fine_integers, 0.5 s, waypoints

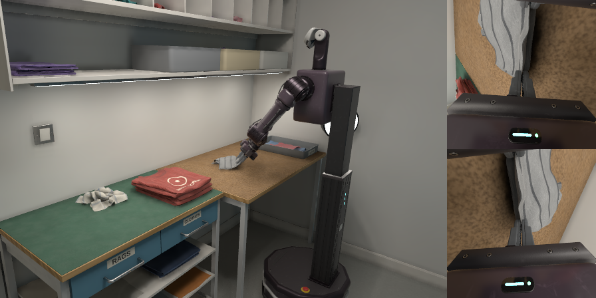R 573 -63 843, 51 35 -78, 64 45 62, 2. L 509 31 843, 51 36 -78, -64 -45 -62, 3. Base. Camera -608 1735 1517, 57 -78 -28, -80 -60 3
57329,-6334,84264,12528,24013,8358,241,50867,3114,84282,-22285,11601,-3982,291,0,0,0

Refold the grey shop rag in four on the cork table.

53632,-9007,82694,13166,25351,5982,168,47124,509,82681,-24002,12455,-2913,252,19,0,-1
